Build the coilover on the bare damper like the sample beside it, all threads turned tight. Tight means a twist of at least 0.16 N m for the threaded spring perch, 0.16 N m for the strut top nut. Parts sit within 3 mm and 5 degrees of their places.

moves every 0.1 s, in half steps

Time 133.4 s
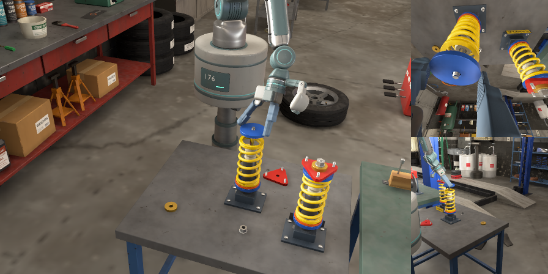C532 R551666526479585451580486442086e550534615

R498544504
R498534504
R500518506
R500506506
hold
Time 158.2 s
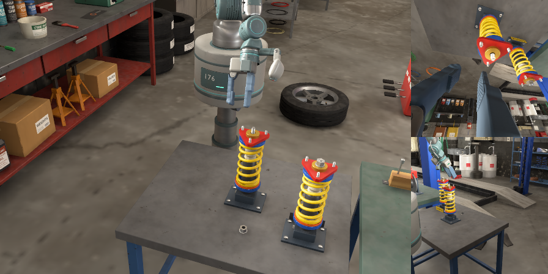C532 R532643539492583445593486466038e535516632

R424430536495500494500
R425432538494500492500
R425432539495498489500
R425432538496496488500
R426434536499498489500
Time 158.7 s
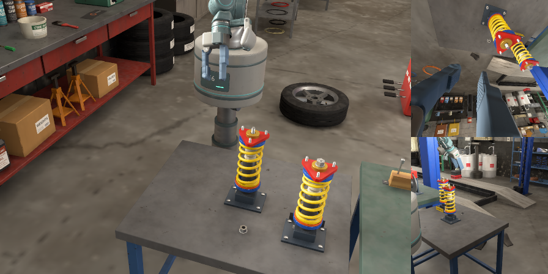C532 R512623548501581441592476469038e524505651

R430448525502504490500
R435466505502512487500
R447500470504520479500
R458530444505528471500
R464548425509532467500
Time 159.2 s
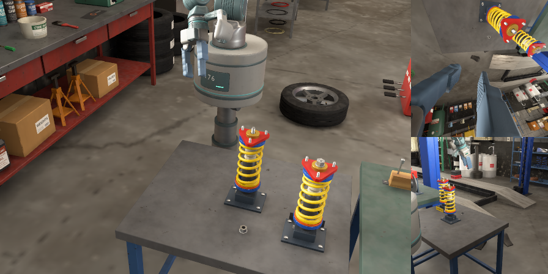C532 R498621544507582443581462456038e516507650

R468552420507534465500
R469554419506536466500
R469554420505534467500
R470554417502534467500
R469554416499534468500
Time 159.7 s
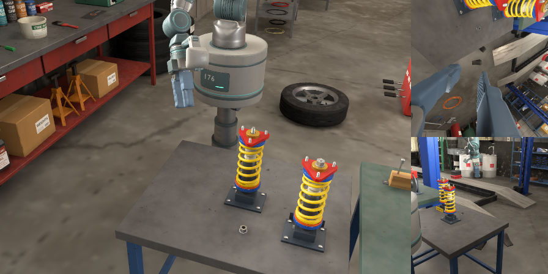C532 R488638519517582445544444430038e505524626

R468554414496532470500
R467552414494530471500
R468552414491530473500
R469554416491530476500
R479556426491528481500
